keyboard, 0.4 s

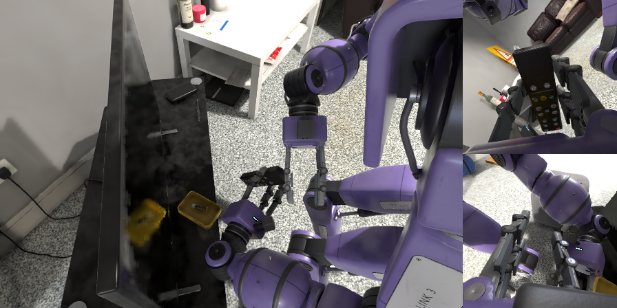R 162 520 282, -1 51 -86, -98 18 12, 46. L 109 646 393, 49 3 87, 70 58 -42, 49. Camera 801, 1 80 60, 100 -1 0

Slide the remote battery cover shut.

R> d9 r4 k2 q1 l1 L> a16 f6 w36 k6 e5 j14 x9
